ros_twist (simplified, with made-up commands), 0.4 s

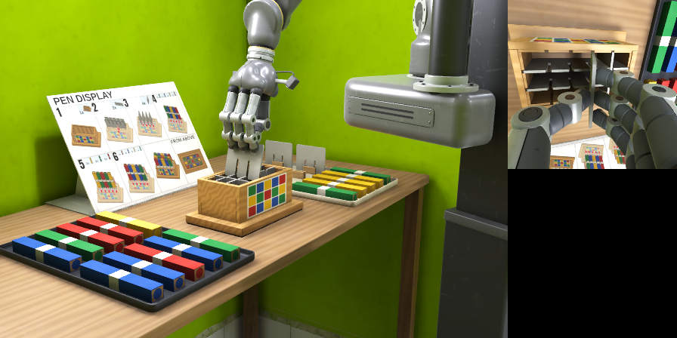R 465 165 175, -9 26 -96, -35 90 27, 0, tips 0 -12 176, 30 10 178, 0 10 178, -30 10 178. Base. Camera -644 863 433, 82 -53 -24, -54 -84 0

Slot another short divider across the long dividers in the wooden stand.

twist: {linear: {x: -0.012, y: 0.037, z: 0.003}, angular: {x: -0.34, y: -0.13, z: -0.01}}
gripper: {position: 0.000}
thumb: {thumb_x: 0.000, thumb_y: 0.000, thumb_z: 0.000}
index: {index_x: 0.000, index_y: 0.000, index_z: 0.000}
middle: {middle_x: 0.000, middle_y: 0.000, middle_z: 0.000}
ring: {ring_x: 0.000, ring_y: 0.000, ring_z: 0.000}
cmd_vel: {linear: {x: 0.000, y: 0.000}, angular: {z: 0.000}}
